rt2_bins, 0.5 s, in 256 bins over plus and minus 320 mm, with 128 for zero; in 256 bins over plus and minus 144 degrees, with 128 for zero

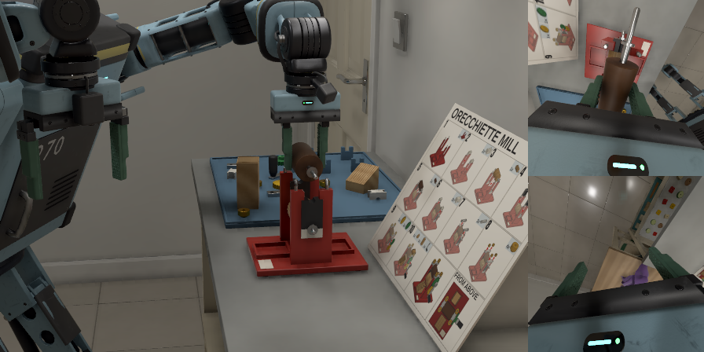R 383 -401 254, 0 0 -100, 48 88 0, 110. L 561 29 178, 0 0 -100, -90 -44 0, 46. Base. Camera 907 -1251 543, -30 91 -28, 95 31 -1

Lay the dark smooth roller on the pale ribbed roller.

0 128 128 128 128 128 128 0 129 128 115 128 128 128 171 128 128 128
